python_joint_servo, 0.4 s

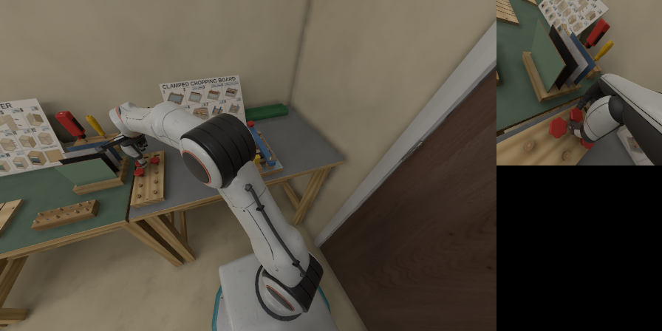R joints -33 28 80 -9 40 -13, 669 420 63, 1 0 -100, 82 57 1, 18, tips 21 39 176, 22 94 177, 9 61 103, -14 57 91, -30 56 82. Torso joints 369. Base. Head -19 47. Camera 17 132 595, 65 -23 -73, -33 -94 0
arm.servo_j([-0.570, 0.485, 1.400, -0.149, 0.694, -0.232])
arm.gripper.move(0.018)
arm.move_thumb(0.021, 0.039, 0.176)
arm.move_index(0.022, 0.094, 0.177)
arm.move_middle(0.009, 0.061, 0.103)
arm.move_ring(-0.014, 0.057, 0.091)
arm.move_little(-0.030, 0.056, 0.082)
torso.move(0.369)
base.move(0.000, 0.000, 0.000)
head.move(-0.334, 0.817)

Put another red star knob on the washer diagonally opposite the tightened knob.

arm.servo_j([-0.571, 0.483, 1.397, -0.152, 0.700, -0.231])
arm.gripper.move(0.002)
arm.move_thumb(0.022, 0.048, 0.175)
arm.move_index(0.023, 0.085, 0.176)
arm.move_middle(0.009, 0.061, 0.095)
arm.move_ring(-0.014, 0.058, 0.085)
arm.move_little(-0.029, 0.057, 0.077)
